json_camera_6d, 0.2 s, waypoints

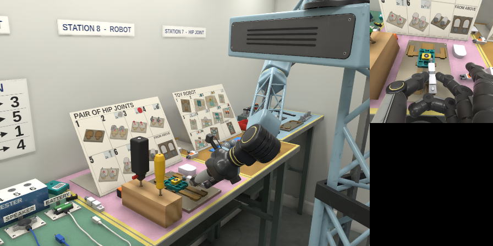R 45 186 1002, -57 47 67, 65 -24 72, 12, tips 0 -17 176, 30 90 178, 0 19 180, -30 -25 119. Camera 510, 1 -96 -27
{"arm": {"position": [0.045, 0.186, 1.002], "rotation": [-0.504, -0.848, 0.167, 0.650, -0.244, 0.720], "gripper": 0.012, "thumb": [0.000, -0.017, 0.176], "index": [0.030, 0.090, 0.178], "middle": [0.000, 0.019, 0.180], "ring": [-0.030, -0.025, 0.119]}}

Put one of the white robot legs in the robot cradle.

{"arm": {"position": [0.045, 0.189, 1.002], "rotation": [-0.498, -0.849, 0.174, 0.661, -0.242, 0.711], "gripper": 0.000, "thumb": [0.000, -0.006, 0.172], "index": [0.030, 0.090, 0.178], "middle": [0.000, 0.003, 0.174], "ring": [-0.030, -0.025, 0.119]}}
